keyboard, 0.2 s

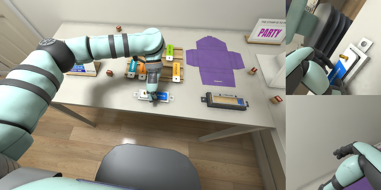R 196 107 282, -62 42 67, 72 -3 69, 81, tips 13 -10 103, 18 89 104, 3 90 105. L 33 444 218, 21 97 -8, 14 5 99, 16, tips 14 -19 91, 14 -58 92, 5 -37 58. Base. Camera 458, -3 90 44, 100 3 0

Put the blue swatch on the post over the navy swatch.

L> f1 x3
